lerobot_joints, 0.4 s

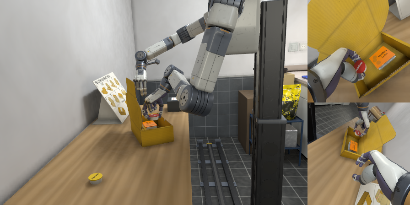R joints 70 51 -95 79 -58 60 92, 517 -245 976, 0 0 -100, -17 99 0, 34, tips 15 23 124, 24 72 125, 6 71 125, -10 40 66, -21 39 59. L joints 17 14 -65 109 -16 -100 81, 401 21 918, 0 0 -100, -94 -34 0, 37, tips 15 -20 124, 24 -72 126, 6 -72 125, -10 -42 56, -22 -42 51. Torso joints 875. Base. Camera 109 1154 1275, 24 -94 -24, -97 -23 -7
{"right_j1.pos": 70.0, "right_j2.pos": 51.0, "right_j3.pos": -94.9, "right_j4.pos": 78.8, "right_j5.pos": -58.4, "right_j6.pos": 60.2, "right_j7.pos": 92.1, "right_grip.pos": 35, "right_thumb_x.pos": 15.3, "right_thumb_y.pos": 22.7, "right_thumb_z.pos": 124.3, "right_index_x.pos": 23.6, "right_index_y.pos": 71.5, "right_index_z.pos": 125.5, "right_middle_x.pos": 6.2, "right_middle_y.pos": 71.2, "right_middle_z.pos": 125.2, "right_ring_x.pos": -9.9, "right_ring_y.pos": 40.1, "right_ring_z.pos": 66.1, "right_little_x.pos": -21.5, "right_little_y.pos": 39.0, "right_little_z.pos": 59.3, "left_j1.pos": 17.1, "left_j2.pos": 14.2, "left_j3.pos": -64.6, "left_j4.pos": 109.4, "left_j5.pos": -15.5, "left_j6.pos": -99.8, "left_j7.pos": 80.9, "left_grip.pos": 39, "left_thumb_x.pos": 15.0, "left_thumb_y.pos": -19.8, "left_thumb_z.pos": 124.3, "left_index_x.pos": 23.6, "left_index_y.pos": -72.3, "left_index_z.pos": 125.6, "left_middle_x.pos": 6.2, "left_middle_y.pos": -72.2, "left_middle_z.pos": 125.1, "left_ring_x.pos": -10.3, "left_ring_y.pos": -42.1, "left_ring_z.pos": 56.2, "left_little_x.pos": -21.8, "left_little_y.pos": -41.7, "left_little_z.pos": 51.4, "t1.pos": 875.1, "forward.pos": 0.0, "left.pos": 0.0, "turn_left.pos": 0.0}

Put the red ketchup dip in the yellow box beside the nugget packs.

{"right_j1.pos": 70.0, "right_j2.pos": 51.0, "right_j3.pos": -94.9, "right_j4.pos": 78.8, "right_j5.pos": -58.4, "right_j6.pos": 60.2, "right_j7.pos": 92.1, "right_grip.pos": 36, "right_thumb_x.pos": 15.1, "right_thumb_y.pos": 22.5, "right_thumb_z.pos": 124.3, "right_index_x.pos": 23.6, "right_index_y.pos": 71.4, "right_index_z.pos": 125.5, "right_middle_x.pos": 6.2, "right_middle_y.pos": 71.1, "right_middle_z.pos": 124.9, "right_ring_x.pos": -10.0, "right_ring_y.pos": 40.3, "right_ring_z.pos": 65.7, "right_little_x.pos": -21.0, "right_little_y.pos": 38.5, "right_little_z.pos": 59.1, "left_j1.pos": 15.3, "left_j2.pos": 14.2, "left_j3.pos": -64.9, "left_j4.pos": 100.9, "left_j5.pos": -16.9, "left_j6.pos": -90.9, "left_j7.pos": 83.8, "left_grip.pos": 23, "left_thumb_x.pos": 15.4, "left_thumb_y.pos": -32.1, "left_thumb_z.pos": 122.1, "left_index_x.pos": 22.7, "left_index_y.pos": -65.3, "left_index_z.pos": 124.4, "left_middle_x.pos": 6.1, "left_middle_y.pos": -65.2, "left_middle_z.pos": 123.2, "left_ring_x.pos": -10.5, "left_ring_y.pos": -42.3, "left_ring_z.pos": 56.0, "left_little_x.pos": -21.1, "left_little_y.pos": -40.9, "left_little_z.pos": 52.2, "t1.pos": 875.1, "forward.pos": -0.1, "left.pos": 0.1, "turn_left.pos": 0.0}
